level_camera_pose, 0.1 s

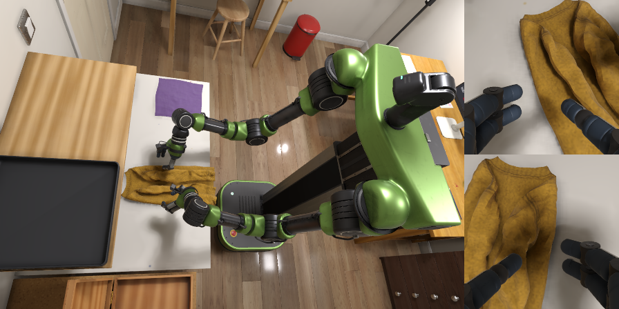R -18 1147 458, -38 91 -17, -35 3 94, 40, tips 0 -29 145, 12 28 147, -12 29 147. L 28 1139 287, -52 84 12, 43 14 89, 40, tips 0 29 146, 12 -28 147, -12 -28 147. Base. Camera 2041, 23 89 40, 97 -25 0
R496787364462591483465503594040t500500500i500500500m500500500 L507785322448584512543514589040t500500500i500500500m500500500 B500500500

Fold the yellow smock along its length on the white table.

R487788364458589481462502593040 L494787321450585514539508592040
